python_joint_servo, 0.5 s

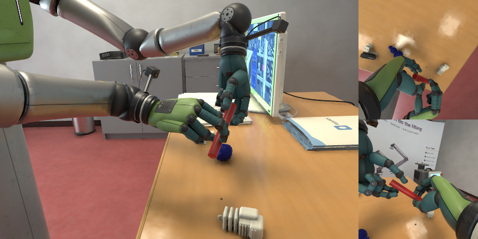R joints 54 23 -95 95 -23 -83 136, 606 -40 138, 69 22 -69, 68 -54 50, 12, tips 15 32 124, 24 60 125, 7 60 125, -10 43 56, -22 42 51. L joints 54 10 -39 60 57 -93 99, 628 16 170, -25 -81 -53, -27 -46 84, 33, tips 15 -23 124, 24 -71 125, 6 -71 126, -10 -40 66, -21 -39 60. Camera 639 -523 333, -21 93 -31, 98 21 -5
right.servo_j([0.939, 0.408, -1.650, 1.662, -0.397, -1.452, 2.368])
right.gripper.move(0.012)
right.move_thumb(0.015, 0.032, 0.124)
right.move_index(0.024, 0.060, 0.125)
right.move_middle(0.007, 0.060, 0.125)
right.move_ring(-0.010, 0.043, 0.056)
right.move_little(-0.022, 0.042, 0.051)
left.servo_j([0.941, 0.172, -0.685, 1.052, 0.999, -1.619, 1.721])
left.gripper.move(0.033)
left.move_thumb(0.015, -0.023, 0.124)
left.move_index(0.024, -0.071, 0.125)
left.move_middle(0.006, -0.071, 0.126)
left.move_ring(-0.010, -0.040, 0.066)
left.move_little(-0.021, -0.039, 0.060)

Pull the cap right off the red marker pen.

right.gripper.move(0.000)
right.move_thumb(0.017, 0.055, 0.115)
right.move_index(0.022, 0.050, 0.121)
right.move_middle(0.006, 0.048, 0.119)
right.move_ring(-0.010, 0.043, 0.055)
left.servo_j([0.945, 0.170, -0.684, 1.049, 0.999, -1.621, 1.721])
left.gripper.move(0.016)
left.move_thumb(0.016, -0.034, 0.124)
left.move_index(0.022, -0.065, 0.125)
left.move_middle(0.004, -0.063, 0.126)
left.move_ring(-0.010, -0.040, 0.067)
